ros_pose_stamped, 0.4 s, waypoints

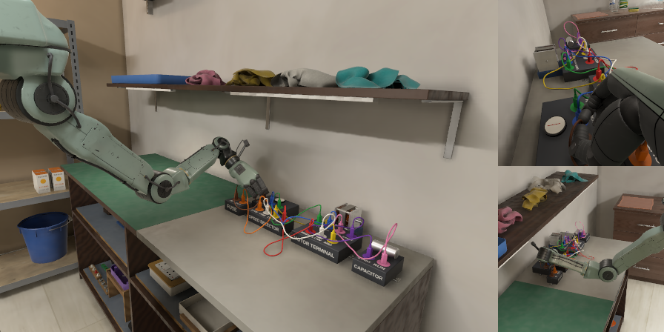R 782 -19 74, 58 -28 -77, -43 -90 1, 0, tips 23 45 128, 25 66 130, 8 52 88, -13 48 78. Base. Camera -25 -810 468, 65 72 -25, 75 -66 3
pose: {position: {x: 0.7820, y: -0.0191, z: 0.0742}, orientation: {x: 0.917, y: -0.208, z: 0.332, w: 0.079}}
gripper: {position: 0.0000}
thumb: {thumb_x: 0.0227, thumb_y: 0.0452, thumb_z: 0.1278}
index: {index_x: 0.0250, index_y: 0.0660, index_z: 0.1299}
middle: {middle_x: 0.0082, middle_y: 0.0525, middle_z: 0.0876}
ring: {ring_x: -0.0134, ring_y: 0.0483, ring_z: 0.0780}
base: {forward: 0.0000, left: 0.0000, turn_left: 0.000}

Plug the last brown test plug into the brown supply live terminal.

pose: {position: {x: 0.7812, y: -0.0194, z: 0.0610}, orientation: {x: 0.917, y: -0.208, z: 0.332, w: 0.079}}
thumb: {thumb_x: 0.0226, thumb_y: 0.0452, thumb_z: 0.1288}
index: {index_x: 0.0250, index_y: 0.0650, index_z: 0.1299}
middle: {middle_x: 0.0082, middle_y: 0.0525, middle_z: 0.0814}
ring: {ring_x: -0.0134, ring_y: 0.0493, ring_z: 0.0733}
